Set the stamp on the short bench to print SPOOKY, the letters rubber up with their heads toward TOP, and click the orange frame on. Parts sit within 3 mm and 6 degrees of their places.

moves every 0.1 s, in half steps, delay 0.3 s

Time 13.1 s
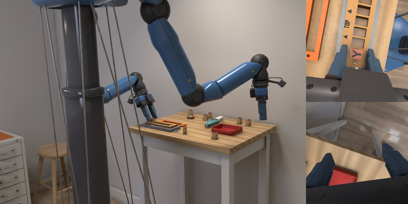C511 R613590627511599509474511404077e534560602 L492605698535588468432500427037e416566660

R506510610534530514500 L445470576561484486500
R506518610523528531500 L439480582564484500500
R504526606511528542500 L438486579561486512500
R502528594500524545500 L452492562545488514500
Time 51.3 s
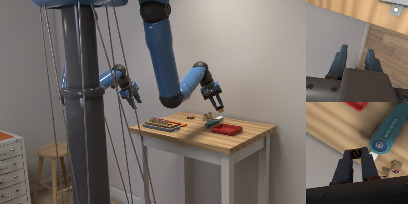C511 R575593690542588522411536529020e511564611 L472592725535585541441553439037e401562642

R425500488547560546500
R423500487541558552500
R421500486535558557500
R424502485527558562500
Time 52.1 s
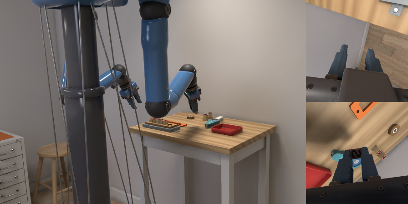C511 R541593684510587549482454587020e498567589 L472592725535585541441553439037e401562642

R425510484486550574500
R428514483480546573500
R437520484480538565500
R451528488485528550500
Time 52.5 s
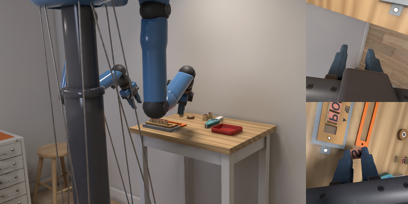C511 R526595681486587548536459584020e497566586 L472592725534585541441553439037e401562642

R472534496496516526500
R490530501504506509500
R497516501
hold
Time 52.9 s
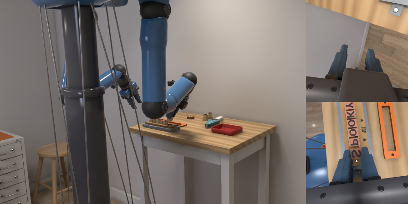C511 R514600678462581545567491573020e496566585 L472592725534585541441553439037e401562642

hold
hold
R501502498500498500500
R501506498
R501506498498498499500
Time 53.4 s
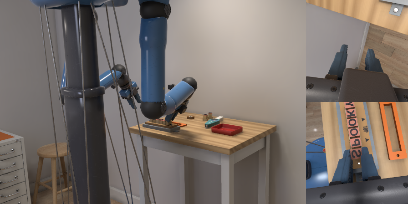C511 R513603678461579547568491572020e495566583 L472592725534585541441553439037e401562642

R499504497496498500500
R500504500489500498500
R501506503483500497500
R500508504482500495500
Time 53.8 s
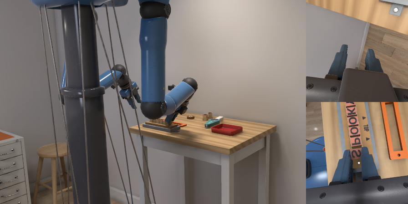C511 R513604678460580546567492573020e495566583 L472592725534585541441553439037e401562642

R500510504486500496500
R501508503492500497500
R500508500
R500506500
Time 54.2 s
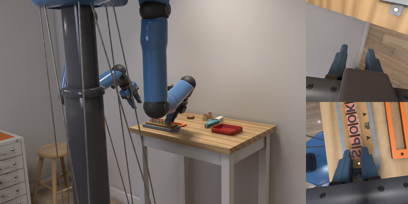C511 R513606679463586535567499574020e498567588 L472592725534585541441553439037e401562642

hold
hold
R500502500500500500517
hold
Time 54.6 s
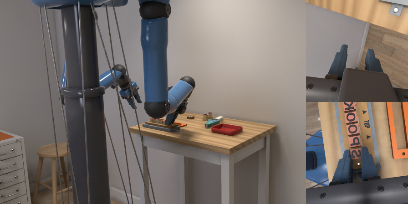C511 R513607679463586534567500574020e498567588 L472592725535585541441553439037e401562642

hold
hold
R500494500
R500480500
R501464503
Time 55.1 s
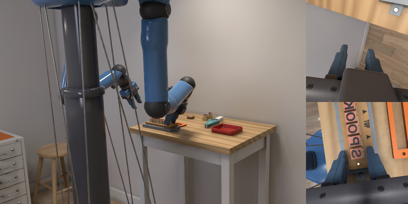C511 R513607679463586534567500574037e498567588 L472592725534585541441553439037e401562642

R504454512
R512456526501502498525
R525482554502504494500
R536510577502506494500
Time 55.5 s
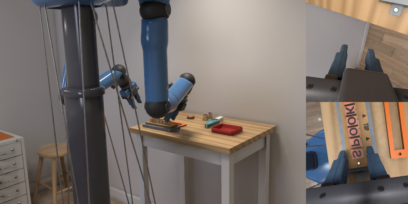C511 R513602679463586534567500574037e499567589 L472592725535585541441553439037e401562642

R536524582499506497500
R532528570497504501500
R523524550496502502500
R513518532496502502500
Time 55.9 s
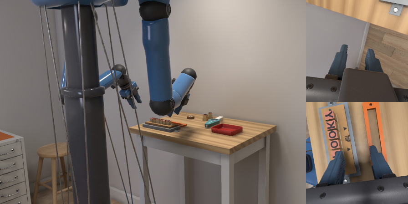C511 R520600694467587536570497571061e505566603 L472592725534585541441553439037e401562642

R506508513
R502502504500500500500
hold
hold
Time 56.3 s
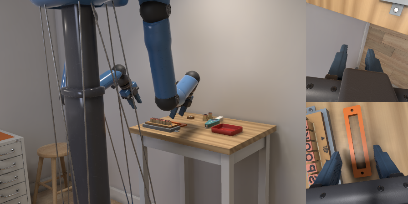C511 R523605702466588534571500571062e509564611 L472592725534585541441553439037e401562642

R489506510
R478512519
R472516525
R474516526
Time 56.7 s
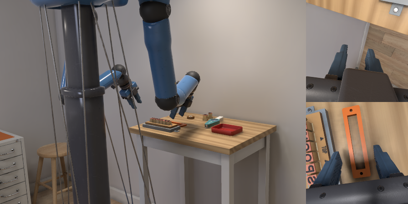C511 R523605703466588534571500571062e509564611 L472592725534585541441553439037e401562642

R476522523
R482526517
R487524513
R492520509
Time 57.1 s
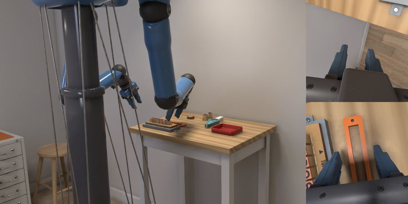C511 R517609709466588534571500571062e509564614 L472592725534585541441553439037e401562642

R495512504
hold
hold
R500498500500500500460
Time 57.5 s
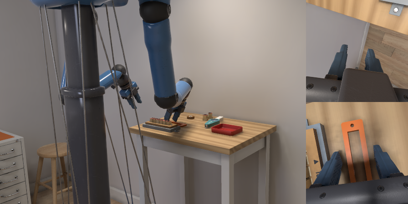C511 R515614711466588534571500571062e508563615 L472592725534585541441553439037e401562642

R500500500500500500460
R499500502500500500460
hold
R500500500500500500460
R500500500500500500490
R500500500500500500490
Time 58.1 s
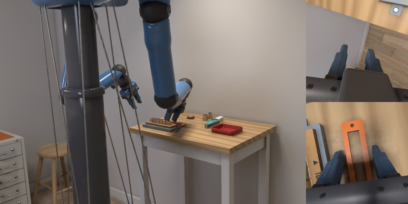C511 R515614711466588534571500571049e508563616 L472592725534585541441553439037e401562642

R500500500500500500490
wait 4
R500480500
R499460497
R494444491501500498500
R484438480503498495500
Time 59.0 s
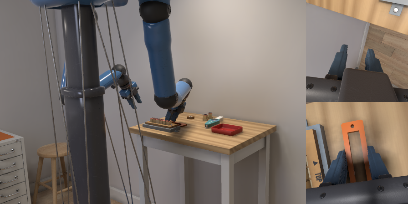C511 R515614711466588534571500571041e508563616 L472592725534585541441553439037e401562642

R463446458507498493500
R445462437508498491500
R437478427504496493500
R441494432500494496500
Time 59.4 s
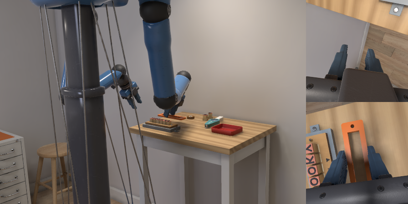C511 R512601708468588536570497571041e506565610 L472592725534585540441553439037e401562642

R459514456501494498500
R481526478502496497500
R493520493
hold
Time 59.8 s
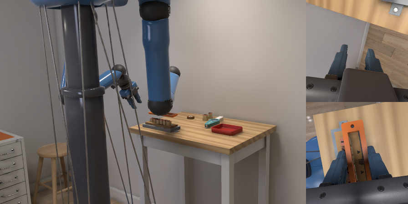C511 R501597694472588538568491572041e501567597 L472592725535585541441553439037e401562642

hold
hold
R501502498
R501506498500502500500
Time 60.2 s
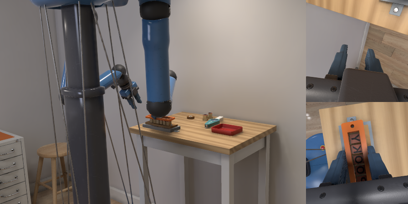C511 R498601692473588538567489573041e500567593 L472592725534585541441553439037e401562642

R501508498
R501506498
R503504499501500503500
R504504500502500504500
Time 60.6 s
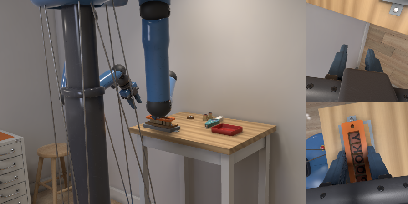C511 R498602691473588538568489573041e500567592 L472592725534585541441553439037e401562642

R503506502498500506500
R502508501490500508500
R502510501487500509500
R499514502490500508500
